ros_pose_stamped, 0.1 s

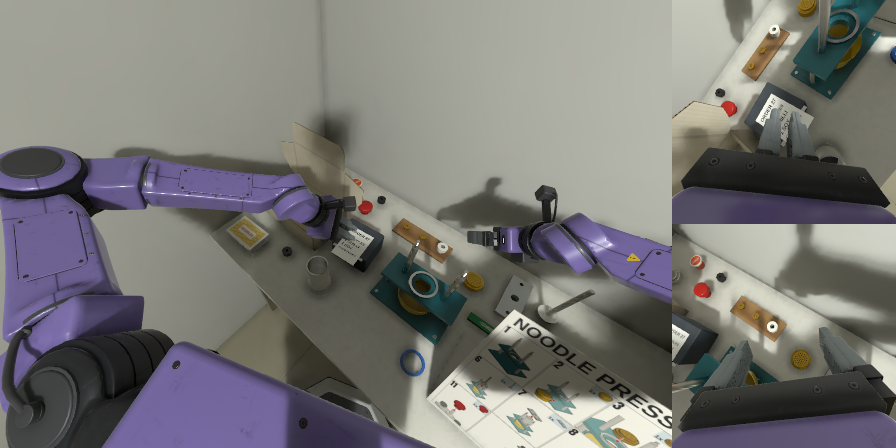R 569 -217 205, 58 20 -79, 34 -94 1, 94. L 486 116 180, 36 -49 -79, -93 -10 -37, 15. Base. Camera 122 24 693, 58 20 -79, 33 -94 0
right_pose: {position: {x: 0.5692, y: -0.2166, z: 0.2046}, orientation: {x: -0.932, y: -0.163, z: -0.320, w: 0.049}}
right_gripper: {position: 0.0940}
left_pose: {position: {x: 0.4861, y: 0.1163, z: 0.1798}, orientation: {x: 0.667, y: -0.671, z: 0.321, w: 0.048}}
left_gripper: {position: 0.0145}
base: {forward: 0.0000, left: 0.0000, turn_left: 0.000}

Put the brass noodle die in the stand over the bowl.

right_pose: {position: {x: 0.5458, y: -0.2491, z: 0.1400}, orientation: {x: -0.953, y: -0.149, z: -0.262, w: 0.040}}
left_pose: {position: {x: 0.4855, y: 0.1167, z: 0.1803}, orientation: {x: 0.667, y: -0.671, z: 0.321, w: 0.048}}
